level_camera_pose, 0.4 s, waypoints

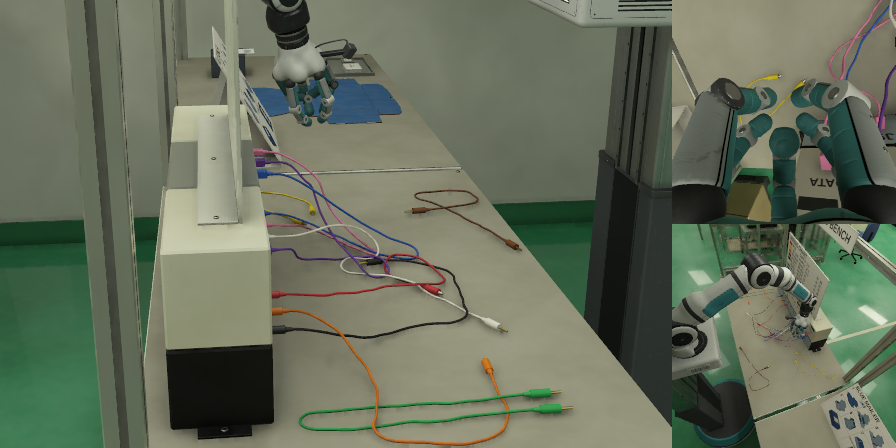R -45 481 1894, 20 95 23, -85 29 -44, 28, tips 0 -25 147, 24 -8 146, 12 16 147, 13 -17 93, -19 -6 146. Base. Camera 716, 0 35 94, 100 0 0
R489620723520595523415529456028t500500500i500500500m500500500r500500500l500500500 B500500500

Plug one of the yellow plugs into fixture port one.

R483628729526596495404526492028t500500501
